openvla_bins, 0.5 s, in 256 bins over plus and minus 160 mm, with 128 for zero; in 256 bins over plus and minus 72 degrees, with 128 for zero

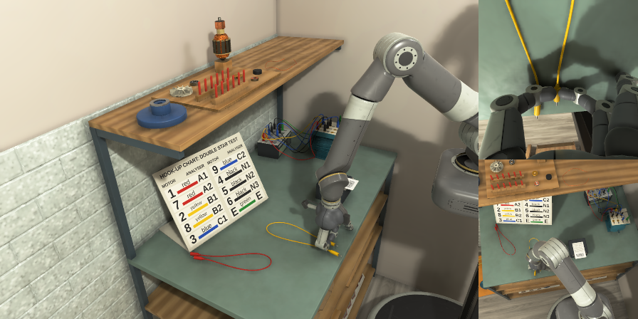R 314 290 1286, 10 84 53, 61 -47 63, 3, tips 0 -15 157, 30 109 169, 0 10 160, -30 109 169. Base. Camera 910, -6 -87 -49

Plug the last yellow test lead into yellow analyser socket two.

119 78 126 130 126 128 0 128 128 128 128 124 129 128 128 128 128 128 128 128 128 128
